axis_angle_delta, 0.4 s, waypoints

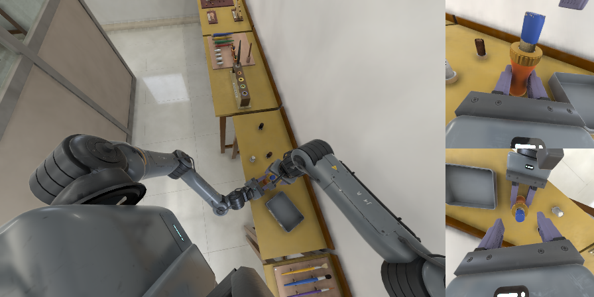R 459 -6 155, 0 0 -100, -23 97 0, 70. L 462 -6 38, 97 -15 -21, -16 -99 -1, 34. Base. Camera 195 44 825, 23 28 -93, 78 -63 0

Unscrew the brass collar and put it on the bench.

right position: -0.1 0.0 -6.0; rotation: 0.00 0.01 -1.00 16.5; gripper: 5.8
left position: 0.0 0.0 0.0; gripper: 0.0
base: 0.0 0.0 0.0
